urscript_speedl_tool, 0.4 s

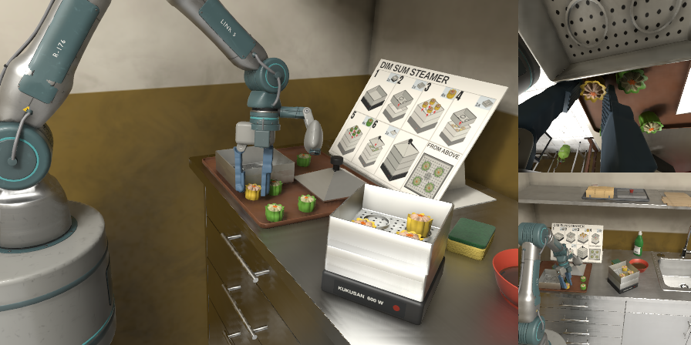R 13 417 940, -2 98 -21, 100 0 -9, 35. Camera 446, 1 37 93, 100 -2 0

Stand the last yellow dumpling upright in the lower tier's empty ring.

speedl(in_tool([-0.019, -0.001, -0.079, 0.00, 0.00, 0.00]), a=5)
rq_move(156)
